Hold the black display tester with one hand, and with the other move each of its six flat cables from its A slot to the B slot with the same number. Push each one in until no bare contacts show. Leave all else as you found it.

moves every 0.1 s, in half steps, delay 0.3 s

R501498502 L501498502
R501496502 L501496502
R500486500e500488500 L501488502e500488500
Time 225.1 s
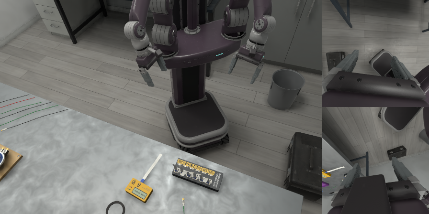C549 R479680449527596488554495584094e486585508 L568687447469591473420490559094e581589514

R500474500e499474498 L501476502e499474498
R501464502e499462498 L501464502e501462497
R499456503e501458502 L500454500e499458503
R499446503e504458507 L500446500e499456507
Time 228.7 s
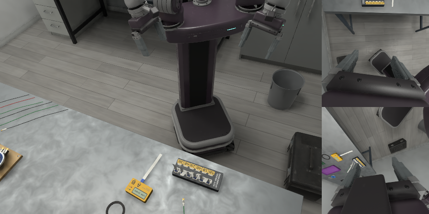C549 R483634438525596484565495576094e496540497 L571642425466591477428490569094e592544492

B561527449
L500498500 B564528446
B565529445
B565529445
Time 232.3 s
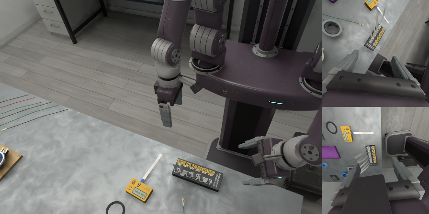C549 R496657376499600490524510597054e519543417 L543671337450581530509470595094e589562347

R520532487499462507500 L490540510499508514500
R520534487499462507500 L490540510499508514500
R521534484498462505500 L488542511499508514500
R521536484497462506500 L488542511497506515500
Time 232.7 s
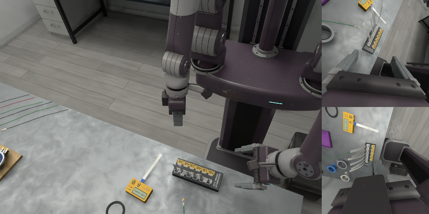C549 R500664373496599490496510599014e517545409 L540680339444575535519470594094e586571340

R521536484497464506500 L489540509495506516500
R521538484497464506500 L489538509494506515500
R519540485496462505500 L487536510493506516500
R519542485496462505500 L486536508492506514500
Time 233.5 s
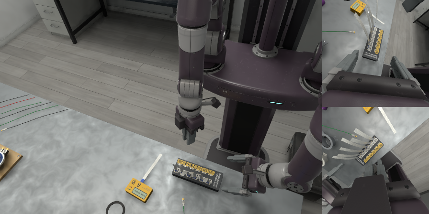C549 R507682365494598483442510581014e515556390 L534698342433565536534484592094e581592332

R511544487494464510500 L488526507490504510500
R508544489495464512500 L490524506490504510500
R504544491496466514500 L493518504492502507500
R502542492497468515500 L496514505494502506500
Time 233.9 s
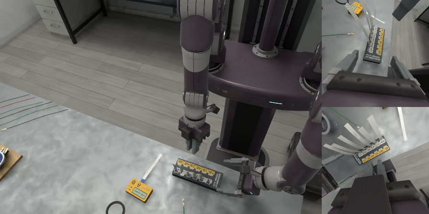C549 R510691362494598479423509564014e515566380 L531703343430562535538492592094e578600331

R500532496498476513500 L496510505494502506500
R500520500498484508500 L495508503496502505500
R500508500498492505500
R501502502 L499502503498500501500
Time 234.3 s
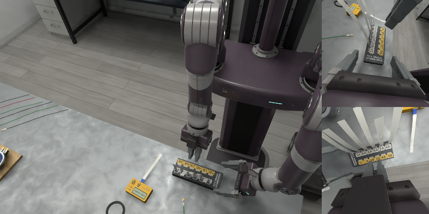C549 R510700360489596476410501544014e516575373 L530707343427560533540499591094e577604331

R501500502500500500500 L501500502
hold
hold
hold
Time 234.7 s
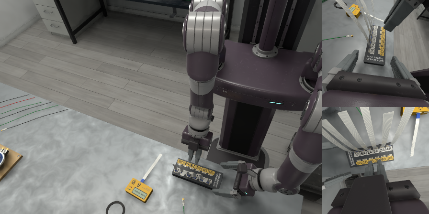C549 R510702360488596475409500541014e517577372 L529708343427560532541500591094e577606331

hold
R501496502
L501496502
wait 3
R490506503 L494502506501500502500
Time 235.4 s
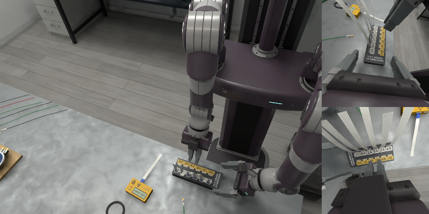C549 R510701360488596475409500541014e517576372 L529708343427560532541500591094e577605331

R481514506 L487504510
R472522507 L482506512502500503500
R466526505 L482508512
R471528498 L482514512
R478528489 L483518510
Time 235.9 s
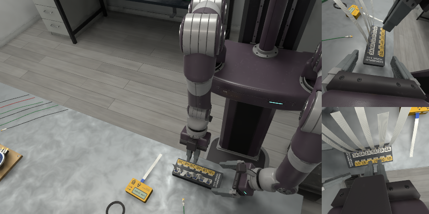C549 R507704360489596475409500541014e512580371 L527709345426559533541500591094e575607331

R486522487 L488514507
R493516488 L492510507
Re499508494 Le500510509
R502500499 L499500503
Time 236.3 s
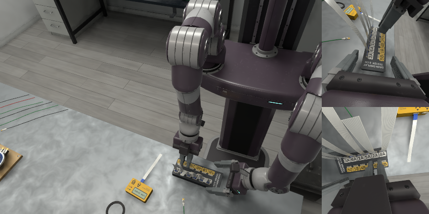C549 R501711359489596475409500541014e507586369 L523712347426558534541500591094e572611333

hold
L500498500500500500460
L502498499500500500460
L503498501500500500460
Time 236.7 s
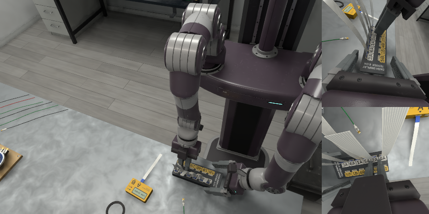C549 R501712358489596475409500541014e506587368 L522713347425558533541500591094e572612334

L501498502500500500490
L501500502498500501490
L501504502498500501490
L501508502
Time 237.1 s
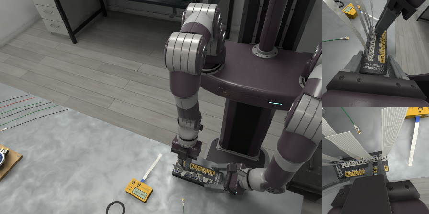C549 R501712357489596475409500541014e506587368 L522713347426558533541500591069e572612334

L501512502
L501516502
hold
hold
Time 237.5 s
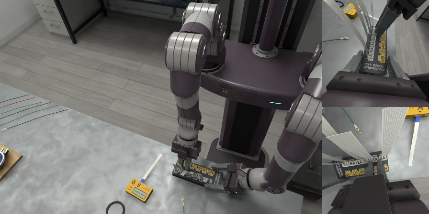C549 R501711358488596475409500541014e506587368 L522713347425557534541500591069e572612334

L501516502499500498500
hold
hold
hold
hold
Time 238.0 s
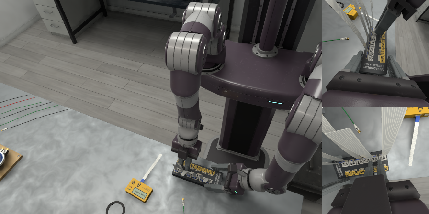C549 R501711358488596475409500541014e506587368 L522713347425556534541500591069e572613334

R499500498
R498500497
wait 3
R498504492
R494508485
R494506485
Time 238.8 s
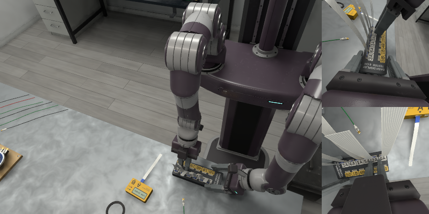C549 R501712357488596475409500541014e506587368 L522713347425556534541500591069e572613334

R495502487
R497498490
R497498495
hold
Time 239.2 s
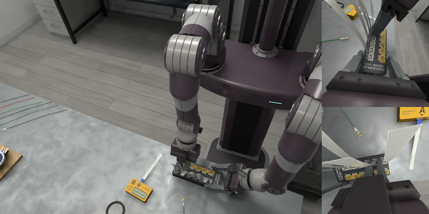C549 R499713354488596475409500541014e506588367 L522713347425556534541500591069e572613334

hold
R500500500500500500486
hold
hold
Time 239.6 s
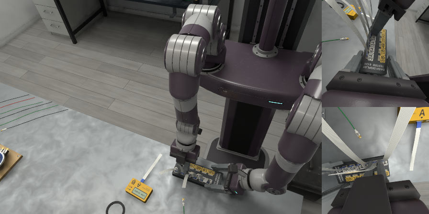C549 R499713354488596475409500541014e506588367 L522713347424556534541500591069e572613334

hold
hold
hold
hold
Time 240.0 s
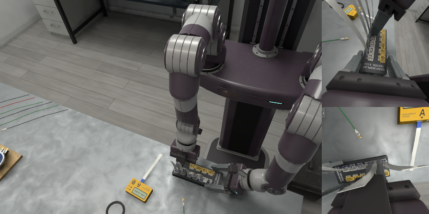C549 R499713354489596475409500541010e506588367 L522713347424556534541500591069e572613334

R500494500
R501490502
R501484502
R502480503
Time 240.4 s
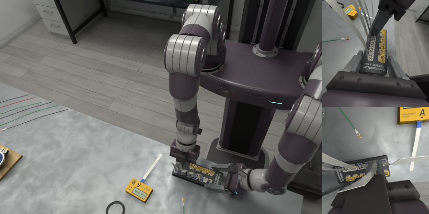C549 R499713354489596475409500541010e506588367 L522713347424556534541500591069e572613334

R509488511
R516496521
R528502521
R535502517
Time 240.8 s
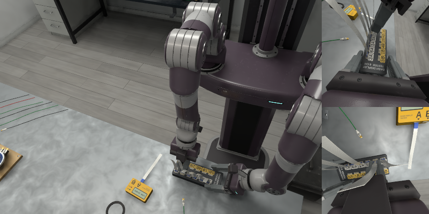C549 R501709356488596475409500541010e507585369 L522713347424556534541500591069e572613334

R534502511502498499500
R526502506
hold
R504500500
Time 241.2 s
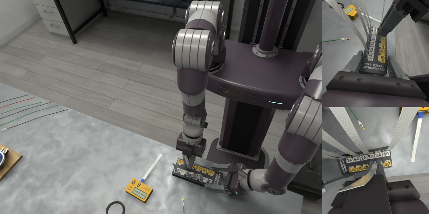C549 R507710359488596475409499541010e512585368 L522713347424556534541500591069e572613334

R500500500
hold
hold
hold
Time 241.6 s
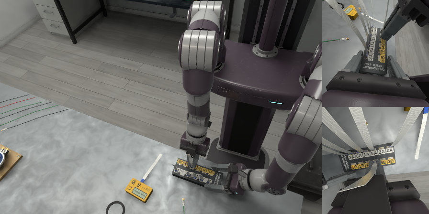C549 R508710360489596475409500540010e514586367 L522713347424556534541500591069e572613334

hold
hold
R500502500
R500506500
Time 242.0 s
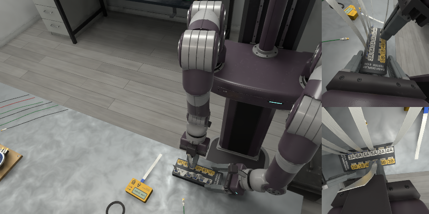C549 R508710360489596475409500540010e514586367 L522713347424556534541500591069e572613334

R500508500498502501500
R500506500
R500506500500500500500
R500508500
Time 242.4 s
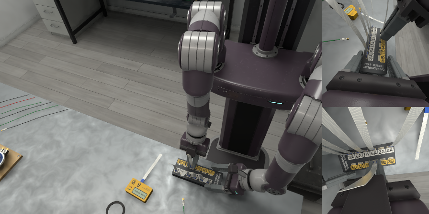C549 R508711360489596475409500541010e514587367 L522713347424556534541500591069e572613334

R500508500
hold
hold
hold
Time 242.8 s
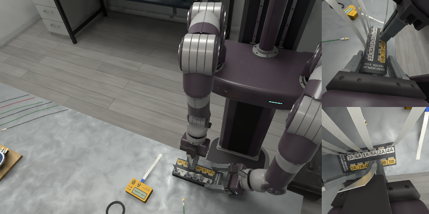C549 R508712360488596474409500541010e514588366 L522713347424556534541500591069e572613334

R500508500498500501500
R500514500495500503500
hold
hold
R500504500
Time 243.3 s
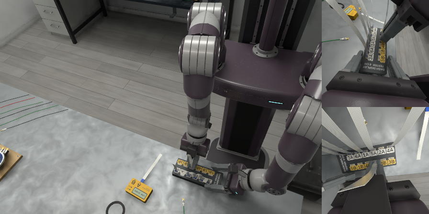C549 R508713360487595472409500541010e514590366 L522713347424556534541500591069e572613334

R500502500
R500500500
hold
hold
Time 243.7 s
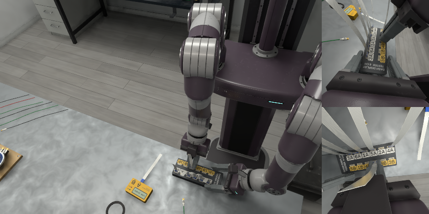C549 R508713360487595472409500541010e514590366 L522713347424556534541500591069e572613334

hold
R500500500500500500510
R500500500500500500504
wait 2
R501500502
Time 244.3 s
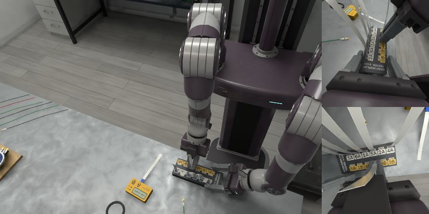C549 R508713360487595472409500541014e514590366 L522713347424556534541500591069e572613334

R509498511
R518496520
R529496511502500499500
R537498497503500498500
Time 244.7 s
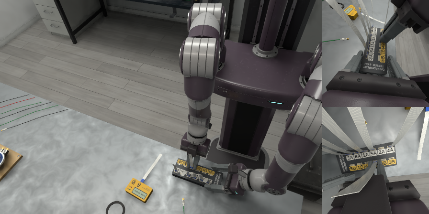C549 R509713361487595472409500541014e515590366 L522713347424556534541500591069e572613334

R539500483503500498500
R531500474503500498500
R515500462
R502500453
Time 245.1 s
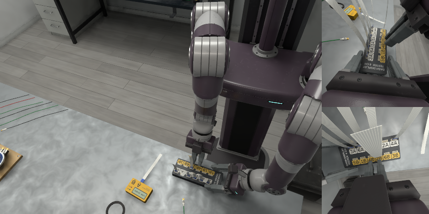C549 R515712361487596474409499541014e523589365 L522713347424556534541500591069e572613334

R496502459
R494500469
R496500481
hold
